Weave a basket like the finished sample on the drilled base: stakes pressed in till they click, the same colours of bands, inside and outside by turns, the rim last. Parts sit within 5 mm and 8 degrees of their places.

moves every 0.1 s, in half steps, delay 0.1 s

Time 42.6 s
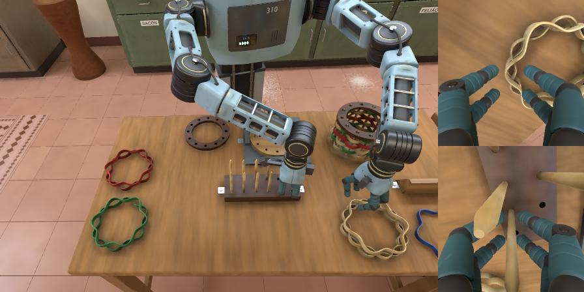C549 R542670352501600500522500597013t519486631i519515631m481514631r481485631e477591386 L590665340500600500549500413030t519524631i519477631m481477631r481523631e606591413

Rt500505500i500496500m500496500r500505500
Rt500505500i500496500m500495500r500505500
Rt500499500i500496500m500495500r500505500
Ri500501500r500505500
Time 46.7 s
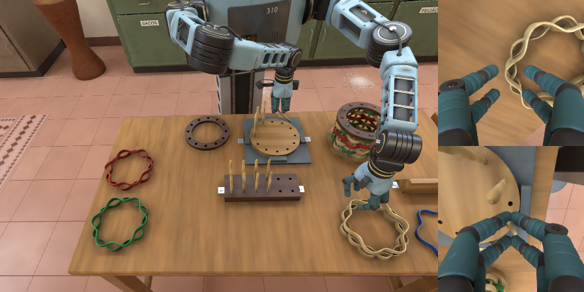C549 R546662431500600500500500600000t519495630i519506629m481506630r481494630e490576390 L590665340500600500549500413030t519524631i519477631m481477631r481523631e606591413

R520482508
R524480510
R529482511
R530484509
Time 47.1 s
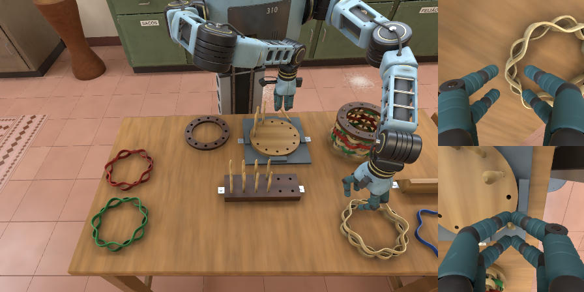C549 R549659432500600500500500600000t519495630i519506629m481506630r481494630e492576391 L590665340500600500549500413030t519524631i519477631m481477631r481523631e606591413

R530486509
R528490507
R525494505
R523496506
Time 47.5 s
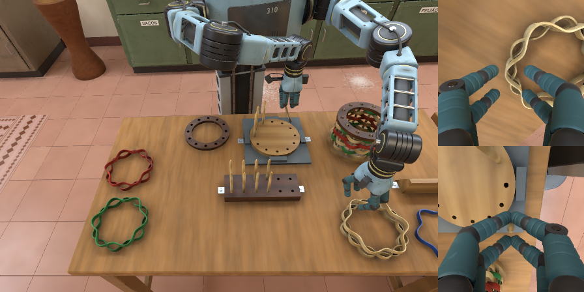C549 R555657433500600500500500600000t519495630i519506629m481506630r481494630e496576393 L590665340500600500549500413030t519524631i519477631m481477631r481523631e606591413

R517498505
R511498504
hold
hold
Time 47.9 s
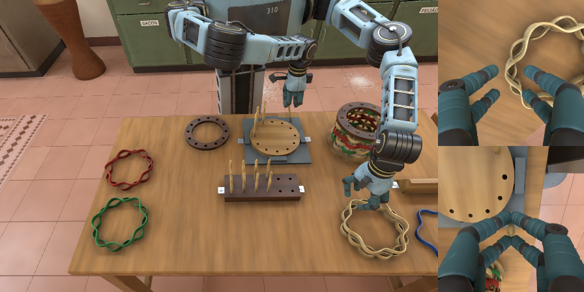C549 R557657434500600500500500600000t519495630i519506629m481506630r481494630e498576394 L590665340500600500549500413030t519524631i519477631m481477631r481523631e606591413

hold
R502510500500500498500
R504520501
R508530500499500496500
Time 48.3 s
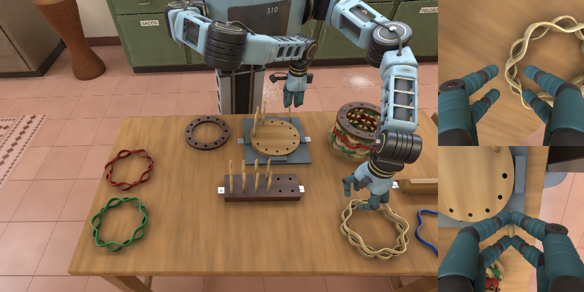C549 R558658434500600500500500600000t519495630i519506629m481506630r481494630e498576394 L590665340500600500549500413030t519524631i519477631m481477631r481523631e606591413

R509532502
R509532502499500496500
R507532503501500496500
R508530500
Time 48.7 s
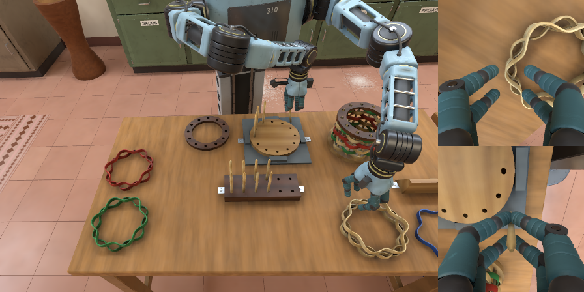C549 R559663434502600500500500600000t519495630i519506629m481506630r481494630e500579394 L590665340500600500549500413030t519524631i519477631m481477631r481523631e606591413

R506526501499500496500
R504518501
hold
hold
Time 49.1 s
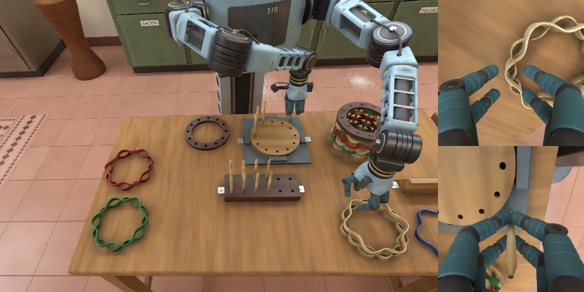C549 R561667434503600500500500600000t519495630i519506629m481506630r481494630e501581395 L590665340500600500549500413030t519524631i519477631m481477631r481523631e606591413

hold
hold
R498504500
R500510502
R500512502
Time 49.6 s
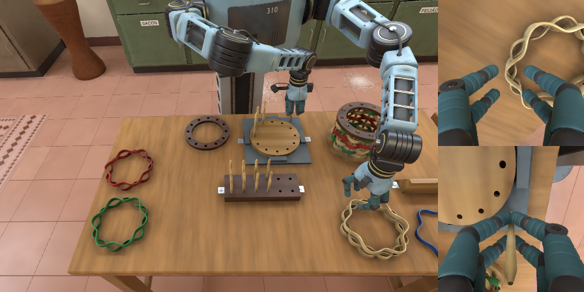C549 R561668434504600499501500600000t519495630i519506629m481506630r481494630e501581395 L590665340500600500549500413030t519524631i519477631m481477631r481523631e606591413

R500510502
hold
R498504502
hold
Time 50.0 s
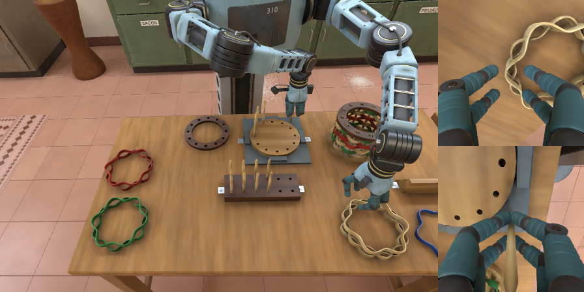C549 R561669434504600499501501600000t519495630i519506629m481506630r481494630e502582395 L590665340500600500549500413030t519524631i519477631m481477631r481523631e606591413

R498502502
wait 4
Rr500510495
Rt500501498i500497498m500496497r500504497
R498502500t500493500i500506501m500506500r500495500
Rt500489501i500510502m500511501r500490501
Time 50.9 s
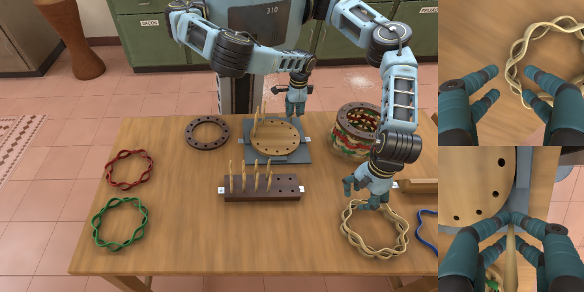C549 R561670434504600499500501600000t519494630i519506629m481506630r481494630e502583395 L590665340500600500549500413030t519524631i519477631m481477631r481523631e606591413

R500502502i500510502r500490501
R502500502r500493501
R507500503500500502500
R509500502t500500501i500501500m500501500r500499500
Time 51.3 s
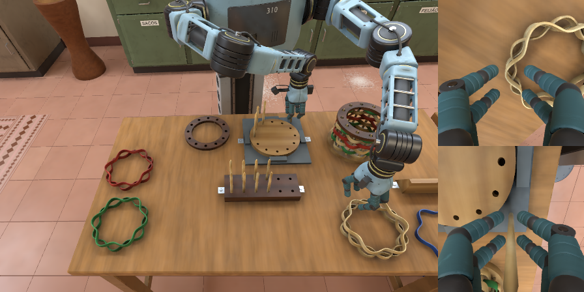C549 R562670434504600499500501600016t519484631i519516631m481516631r481484631e502583396 L590665340500600500549500413030t519524631i519477631m481477631r481523631e606591413

R513500502501500504500t500501500
R513500502t500501500
R514500501501500504500
R514500501e507520503
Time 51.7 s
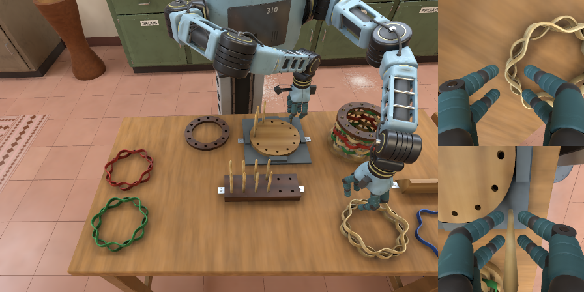C549 R564670434502600500500500600016t519484631i519516631m481516631r481484631e504584397 L590665340500600500549500413030t519524631i519477631m481477631r481523631e606591413

R510502500500502502500e502526502
R506502501e500526500
Re498518498
hold
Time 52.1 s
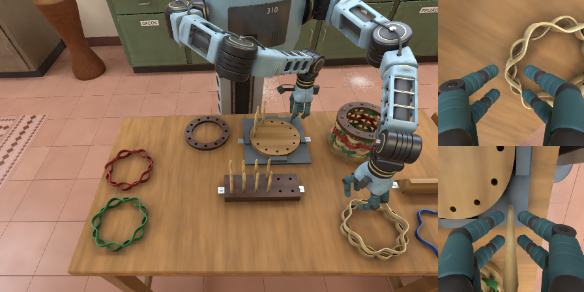C549 R566670434500600500501500600016t519484631i519516631m481516631r481484631e505586397 L590665340500600500549500413030t519524631i519477631m481477631r481523631e606591413

hold
hold
hold
Rt500505500i500495500m500495500r500505500
hold
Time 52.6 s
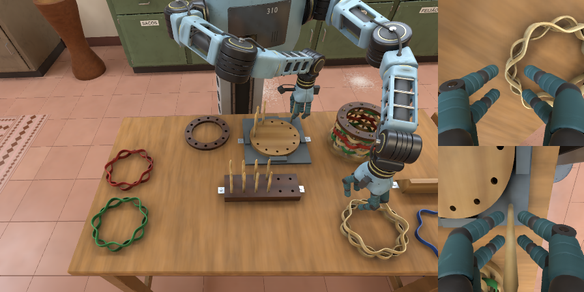C549 R566670434500600500501500600014t519485631i519516631m481516631r481484631e504588397 L590665340500600500549500413030t519524631i519477631m481477631r481523631e606591413

Rt500505500i500495500
Rt500505500i500495500m500495500r500505500
Rt500501500i500495500m500495500r500505500
Ri500499500m500495500r500505500
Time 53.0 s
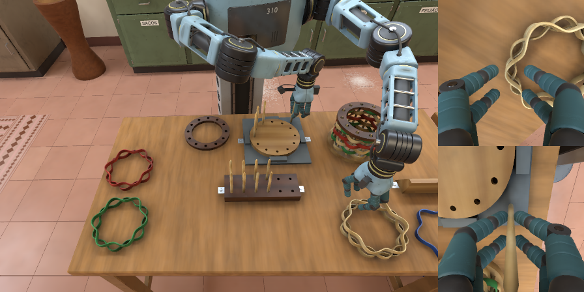C549 R566670434500600500501500600005t519490632i519511631m481511631r481490631e504588397 L590665340500600500549500413030t519524631i519477631m481477631r481523631e606591413

Ri500500499m500495500r500505500
Rt500504498i500496498m500498499r500502499
Rt500507498i500491497m500494497r500506497
Rt500510496i500486494m500490494r500510494
R498492502i500485494m500489494r500511494
R498478502
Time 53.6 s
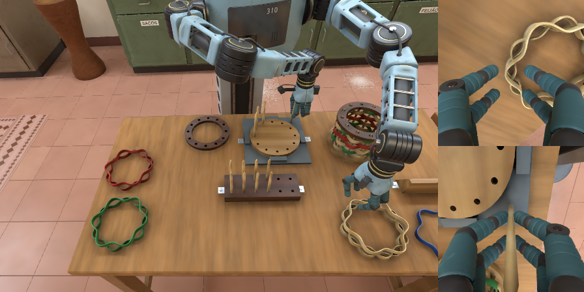C549 R566670434500600500501500600003t519490631i519510631m481506630r481494630e504588397 L590665340500600500549500413030t519524631i519477631m481477631r481523631e606591413

R492460501t500509496
R484442499
R465446496
R442464495
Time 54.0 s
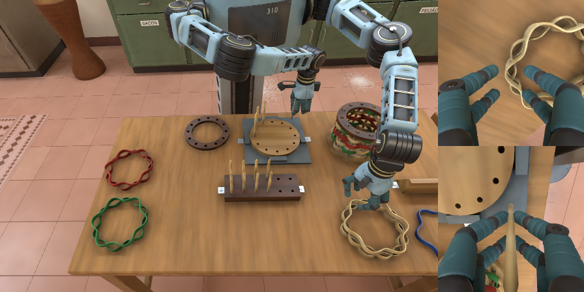C549 R565665434500600500501500600003t519490631i519510631m481506630r481494630e503585396 L590665340500600500549500413030t519524631i519477631m481477631r481523631e606591413

R421484492
R413496490
R417502491
R434508494
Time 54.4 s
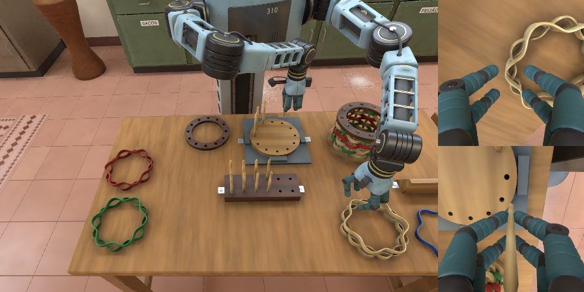C549 R554660432501600500501500600003t519490631i519510631m481506630r481494630e493581391 L590665340500600500549500413030t519524631i519477631m481477631r481523631e606591413

R455510498
hold
R488504500
hold
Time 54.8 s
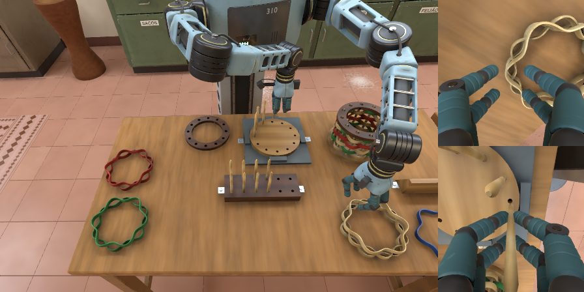C549 R547662431501600500501500600003t519490631i519510631m481506630r481494630e489580389 L590665340500600500549500413030t519524631i519477631m481477631r481523631e606591413

hold
hold
hold
R498510500
R498520500
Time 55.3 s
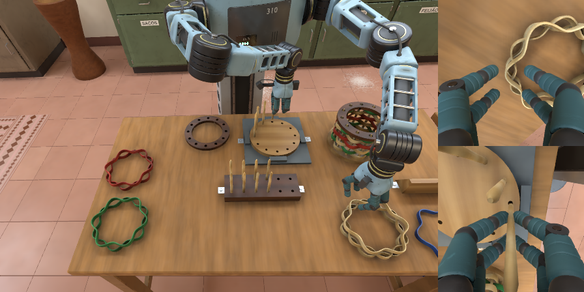C549 R546662431500600500501500600003t519490631i519510631m481506630r481494630e489580389 L590665340500600500549500413030t519524631i519477631m481477631r481523631e606591413

R498524500
R498522500
R498522500
R498524502
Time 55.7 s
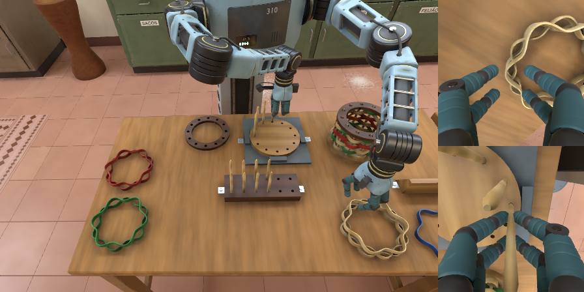C549 R546665431500600500501500600003t519490631i519510631m481506630r481494630e489582389 L590665340500600500549500413030t519524631i519477631m481477631r481523631e606591413

R498524502
R498524500
R498520500
hold
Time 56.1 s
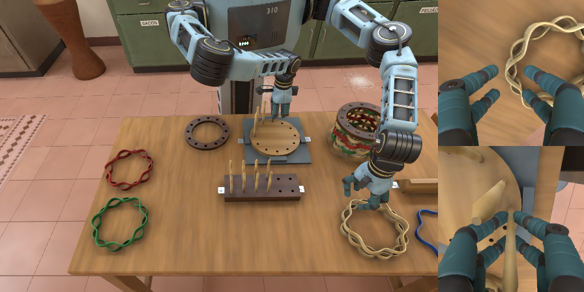C549 R547668431500600500501500600003t518490631i519509631m481506630r481494630e490583389 L590665340500600500549500413030t519524631i519477631m481477631r481523631e606591413

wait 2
R498504500t500504498i500493497m500495498r500505498
R498500500t500501500i500501500m500501500r500501500
R498498500t500498500i500502500m500502500r500498500
R498490500t500496500i500504500m500504500r500496500
R498472500t500492500i500507500m500508500r500491500
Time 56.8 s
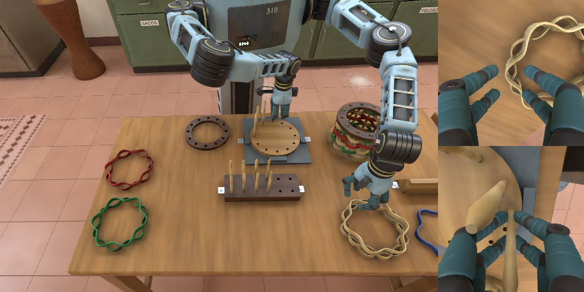C549 R547669431500600500501500600006t518489631i519511631m481508630r481493630e490584389 L590665340500600500549500413030t519524631i519477631m481477631r481523631e606592413

R498446502m500508501r500491501
R498414502t500496500m500507501
R498388500
R496372489500498500500r500498500
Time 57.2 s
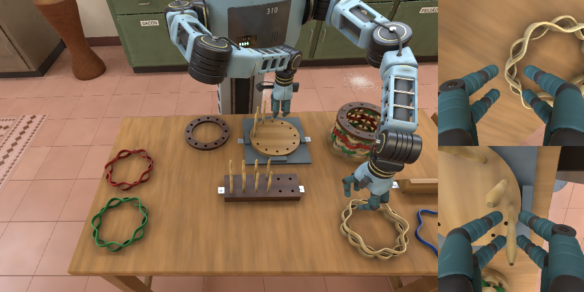C549 R547662431501600500501500600019t519482631i519517632m481515631r481485631e488581389 L590665340500600500549500413030t519524631i519477631m481477631r481523631e606591413

R491374473500494502500
R482402438500482502500m500501500r500499500
R476438405500472502500r500499500
R469468378500464500500
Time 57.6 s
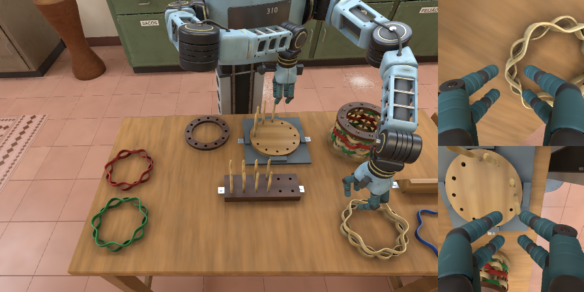C549 R546643427500600500498500600020t519482631i519518632m481517631r481483631e482572388 L590665340500600500549500413030t519524631i519477631m481477631r481523631e606591413

R466488364500462500500
R465496360498460500500
R465500358498460500500
R465502358498460500500
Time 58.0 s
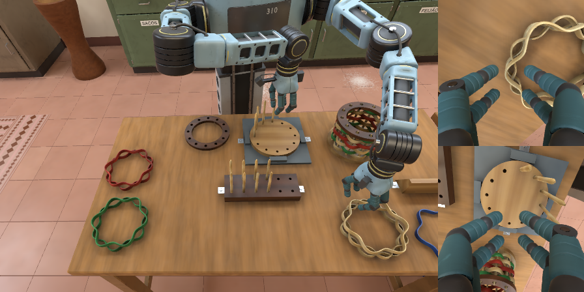C549 R541640407501600501478499598020t519482631i519518632m481517631r481482631e469573386 L590665340500600500549500413030t519524631i519477631m481477631r481523631e606591413

R465504356498460500500
R465506356498460500500
R465512360498460500500
R470542384496466501500
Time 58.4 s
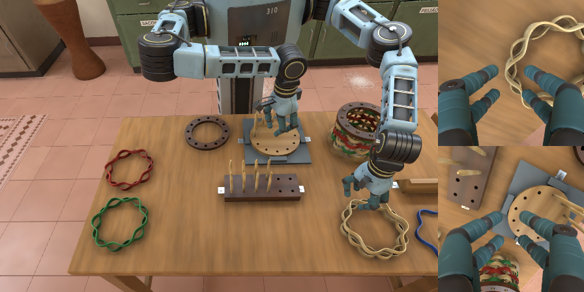C549 R536640385500600501458499591020t519482631i519518632m481517631r481482631e460576385 L590665340500600500549500413030t519524631i519477631m481477631r481523631e607591413

R477576411496476501500
R486608446496486501500
R491626473e513552495
R496620491
